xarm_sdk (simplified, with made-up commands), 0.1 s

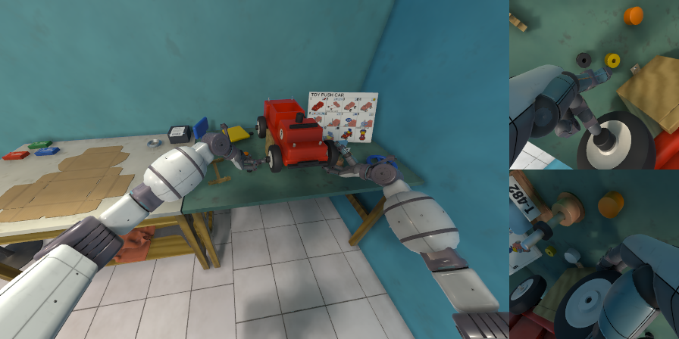R 819 -477 922, 85 47 23, 26 0 -96, 119, tips 21 -16 151, 30 133 152, 6 132 154. L 822 -142 924, 5 -98 -20, -25 -20 95, 0, tips 81 -108 104, 24 -69 156, 8 -54 93. Base. Head -9 41. Camera 215 -12 1413, 74 -11 -66, -15 -99 0
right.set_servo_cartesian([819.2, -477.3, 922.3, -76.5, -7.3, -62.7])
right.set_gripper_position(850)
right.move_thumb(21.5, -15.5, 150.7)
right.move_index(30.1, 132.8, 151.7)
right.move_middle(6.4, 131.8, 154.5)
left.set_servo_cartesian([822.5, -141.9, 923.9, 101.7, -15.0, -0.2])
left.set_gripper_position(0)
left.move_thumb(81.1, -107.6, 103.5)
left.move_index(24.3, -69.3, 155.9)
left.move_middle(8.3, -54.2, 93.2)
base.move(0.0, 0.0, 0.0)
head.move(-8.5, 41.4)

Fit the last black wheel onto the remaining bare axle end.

right.set_servo_cartesian([819.1, -471.2, 923.3, -76.5, -7.3, -62.7])
right.set_gripper_position(802)
right.move_thumb(20.5, 1.4, 154.0)
right.move_index(29.1, 112.2, 156.6)
right.move_middle(7.0, 118.6, 156.1)
left.set_servo_cartesian([822.4, -141.9, 924.0, 101.7, -15.0, -0.2])
left.move_thumb(34.0, -51.6, 96.5)
left.move_index(24.4, -67.8, 155.8)
left.move_middle(8.3, -54.8, 93.4)
base.move(0.2, -0.1, 0.0)
head.move(-8.7, 41.3)
